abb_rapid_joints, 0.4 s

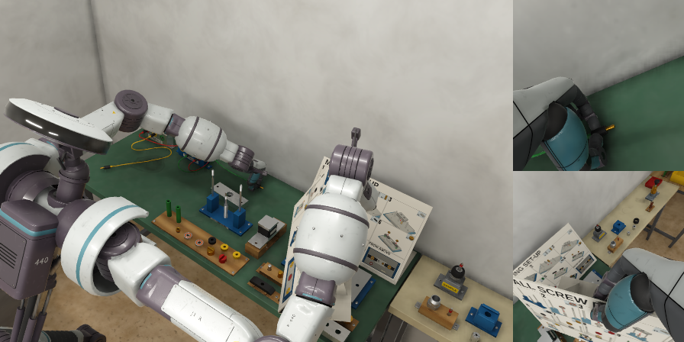R joints 126 97 -59 109 -83 100 -86, 516 -584 1285, 27 61 -75, 38 -78 -50, 0, tips 21 49 153, 29 65 153, 5 67 154. L joints 118 8 -117 72 57 -60 94, 895 -88 798, 1 -1 -100, -98 -20 -1, 0, tips 23 -44 132, 28 -70 134, 9 -54 80. Torso joints 420. Base. Camera -432 -896 2150, 66 40 -63, 56 -83 6
T_ROB_R: MoveAbsJ [125.5,97.3,-59.3,108.6,-83.1,99.9,-86.4], vmax, fine, tool0;
T_ROB_R: g_MoveTo 0.0;
T_ROB_R: Set_thumb [20.8,49.1,152.7];
T_ROB_R: Set_index [29.2,65.3,153.1];
T_ROB_R: Set_middle [5.1,66.5,154.0];
T_ROB_L: MoveAbsJ [118.3,8.2,-116.6,71.6,56.7,-59.5,93.6], vmax, fine, tool0;
T_ROB_L: g_MoveTo 0.0;
T_ROB_L: Set_thumb [23.1,-44.1,132.2];
T_ROB_L: Set_index [27.5,-70.2,134.4];
T_ROB_L: Set_middle [8.8,-54.1,80.2];
Set_torso [420.5];
Set_base [0.0,0.0,0.0];

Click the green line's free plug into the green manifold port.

T_ROB_R: MoveAbsJ [125.6,97.3,-59.2,108.6,-82.9,100.2,-86.3], vmax, fine, tool0;
T_ROB_R: Set_thumb [25.1,91.1,129.7];
T_ROB_R: Set_index [28.8,39.2,139.1];
T_ROB_R: Set_middle [6.8,51.7,146.1];
T_ROB_L: MoveAbsJ [122.1,10.9,-115.8,76.5,58.6,-61.6,93.1], vmax, fine, tool0;
T_ROB_L: Set_thumb [27.1,-64.3,120.9];
T_ROB_L: Set_index [31.5,-51.0,122.3];
T_ROB_L: Set_middle [8.8,-56.1,78.5];
Set_base [0.1,0.0,0.0];
